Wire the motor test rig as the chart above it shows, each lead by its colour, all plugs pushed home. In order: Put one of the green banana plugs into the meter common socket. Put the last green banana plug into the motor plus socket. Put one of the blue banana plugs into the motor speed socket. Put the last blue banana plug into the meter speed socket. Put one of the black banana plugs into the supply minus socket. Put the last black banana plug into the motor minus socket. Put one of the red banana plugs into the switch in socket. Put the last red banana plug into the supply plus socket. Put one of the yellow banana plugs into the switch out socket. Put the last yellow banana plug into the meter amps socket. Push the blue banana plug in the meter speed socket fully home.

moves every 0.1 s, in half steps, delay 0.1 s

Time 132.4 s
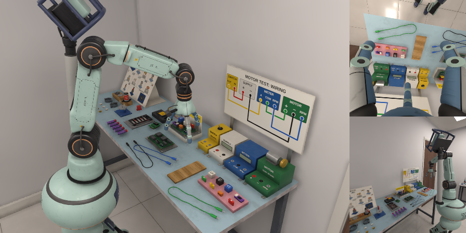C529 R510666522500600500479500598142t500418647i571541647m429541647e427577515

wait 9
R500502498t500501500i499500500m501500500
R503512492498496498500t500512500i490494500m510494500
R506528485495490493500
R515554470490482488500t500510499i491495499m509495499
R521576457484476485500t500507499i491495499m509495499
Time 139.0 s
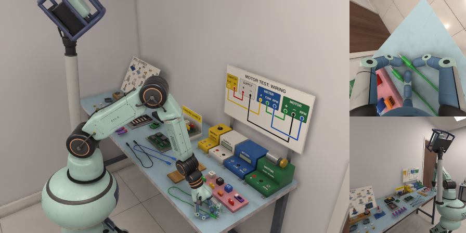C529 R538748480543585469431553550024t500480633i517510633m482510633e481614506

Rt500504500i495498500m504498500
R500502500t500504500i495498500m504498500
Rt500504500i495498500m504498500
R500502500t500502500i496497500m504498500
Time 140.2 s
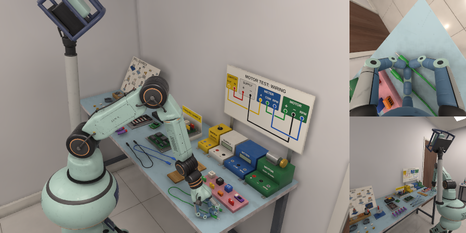C529 R538749480543585469431553550007t500487631i510505632m491504632e481614506

hold
hold
Ri494498497m505498496
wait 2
R500496500t500502500i492497495m508498494
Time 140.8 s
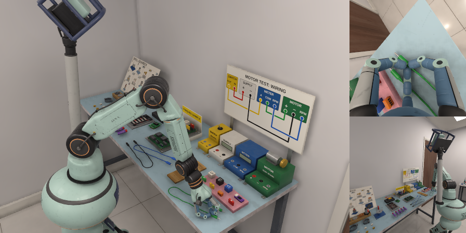C529 R538749480543585469431553550006t500488630i510505632m491504632e481614506

R498488502i492497494
R495472505496498501500t500501501i493497496
R493458507492496501500t500502500i494498496m506498496
R489446508486494502500
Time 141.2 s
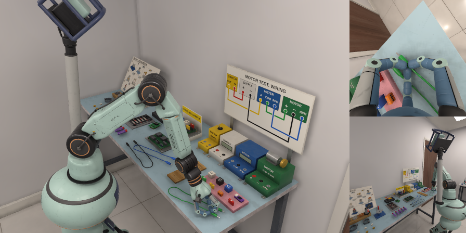C529 R537743481543584467430554547005t500489630i509504632m491504632e478610508

R489436508479490503500
R488432510477490504500i493497496m507497496
R486428510477490504500t500502499i492497495m507496495
R486420512475490506500t500503498i491496494m508496494
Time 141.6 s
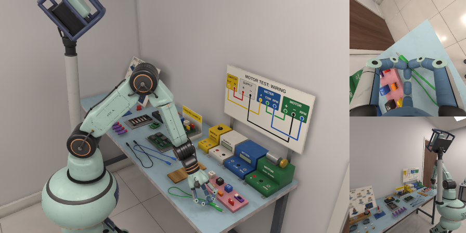C529 R535730483543580458427558535005t500489630i509504633m491504633e472603512

R484410512475490506500t500504499m509496494
R482400513470488507500t500503499
R480388513466484509500t500502500i491497494
R476384512462484512500m510496494
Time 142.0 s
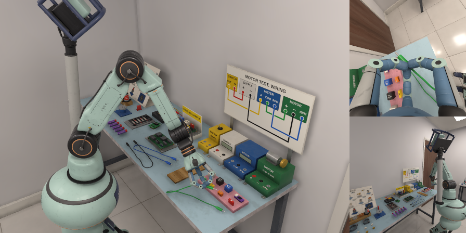C529 R530706485544570444421560512002t500492629i509503633m491503633e454589517

R472382510459486514500
R470384507457486516500
R469384505457488516500
R469384505457490516500
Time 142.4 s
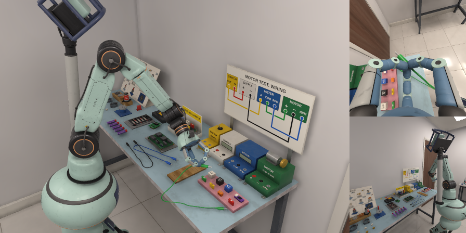C529 R523680487544556430415550487002t500492629i509503633m491503633e438581519

R469384503457490517500
R467382501459490518500
R464382498463490516500
R460382498467490517500
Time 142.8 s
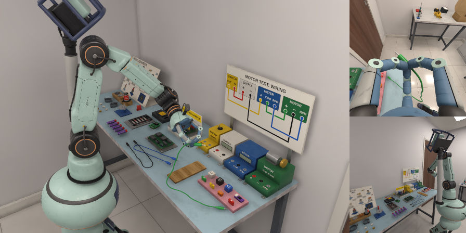C529 R516654487543540419411532468002t500492629i509503633m491503633e422576516

R460384496471490518500
R462390494477490517500
R462398494479490515500
R468416495480492513500
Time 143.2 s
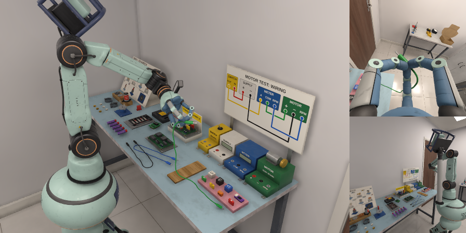C529 R507630486545531416411514457002t500492629i509503633m491503633e404575510

R476432496482494509500
R480444497487496508500
R480448497489496506500
R482452497493494507500
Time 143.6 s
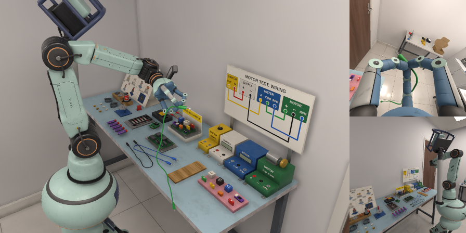C529 R502616486547525415412504452002t500492629i509503633m491503633e395575506

R482454497497494506500
R488464498499494504500
R492478499
R496490499500498502500
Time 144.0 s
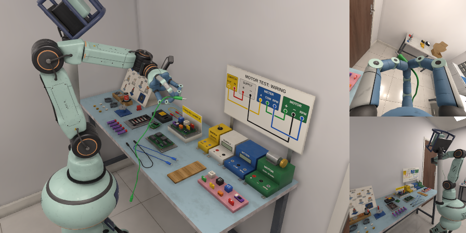C529 R499609485550526417414500449002t500492629i509503633m491503633e389576503

R500496500
hold
hold
hold
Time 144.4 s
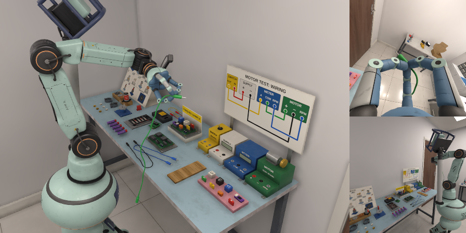C529 R499608485550526417414500448002t500492630i509503633m491503633e389577503

hold
B501499504
B504495516
B508490533
